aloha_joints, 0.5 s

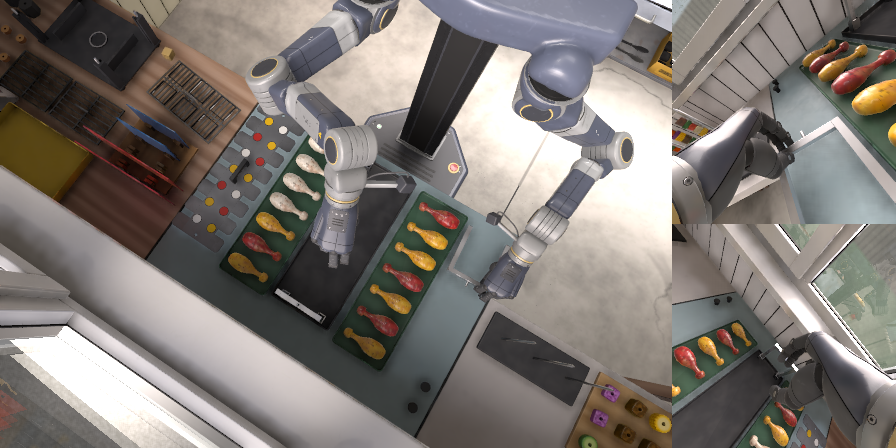R joints 8 97 -58 71 61 -94 36, 574 18 308, 0 0 -100, 94 33 0, 38, tips 15 20 124, 24 74 125, 7 73 125, -10 40 66, -22 39 59. L joints 102 54 -92 116 46 -55 13, 447 361 50, 19 0 -98, -98 -1 -19, 5, tips 16 -35 123, 24 -55 125, 6 -55 124, -9 -40 58, -21 -41 53. Torso joints 509. Base. Camera 703 85 1135, -18 -12 -98, -52 85 0
[1.774, 0.951, -1.614, 2.020, 0.804, -0.967, 0.235, 0.05, 0.016, -0.035, 0.123, 0.024, -0.055, 0.125, 0.006, -0.055, 0.124, -0.009, -0.040, 0.058, -0.021, -0.041, 0.053, 0.147, 1.689, -1.012, 1.242, 1.065, -1.632, 0.625, 0.40, 0.015, 0.020, 0.124, 0.024, 0.074, 0.125, 0.007, 0.073, 0.125, -0.010, 0.040, 0.066, -0.022, 0.039, 0.059, 0.509, 0.000, 0.000, 0.000]

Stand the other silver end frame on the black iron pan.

[1.507, 0.966, -1.419, 2.151, 0.535, -1.103, 0.556, 0.00, 0.024, -0.087, 0.084, 0.017, -0.026, 0.108, 0.004, -0.028, 0.106, -0.010, -0.041, 0.057, -0.021, -0.042, 0.051, 0.148, 1.689, -1.011, 1.242, 1.066, -1.632, 0.624, 0.40, 0.016, 0.020, 0.124, 0.023, 0.074, 0.125, 0.006, 0.073, 0.125, -0.010, 0.040, 0.066, -0.021, 0.039, 0.059, 0.509, 0.000, 0.000, 0.000]
